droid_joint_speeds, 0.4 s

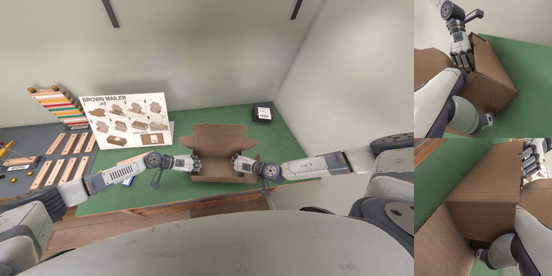R joints 58 62 -120 112 -52 -28 61, 422 -226 20, 67 -11 -74, 18 98 1, 0, tips 12 34 125, 21 48 125, 4 51 125, -12 53 121, -26 49 109. L joints 40 40 -81 95 106 -29 -91, 417 16 28, 24 -36 -90, 27 92 -29, 24, tips 16 -30 124, 21 -71 125, 4 -69 125, -12 -68 121, -27 -68 109. Torso joints 773. Base. Head -9 54. Camera 120 -10 705, 58 -9 -81, -15 -99 0

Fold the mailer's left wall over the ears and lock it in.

[0.00, 0.00, 0.00, 0.00, 0.00, 0.00, 0.00, 1.00, 0.000, 0.000, 0.000, 0.000, 0.000, 0.000, 0.000, 0.000, 0.000, 0.000, 0.000, 0.000, -0.001, 0.003, 0.002, 0.00, 0.00, 0.00, 0.00, 0.00, 0.00, 0.01, 1.00, 0.004, -0.034, -0.018, 0.000, 0.023, -0.005, 0.000, 0.014, -0.003, 0.000, 0.006, -0.002, 0.000, 0.003, -0.001, 0.000, 0.000, 0.000, 0.000, 0.00, 0.00]
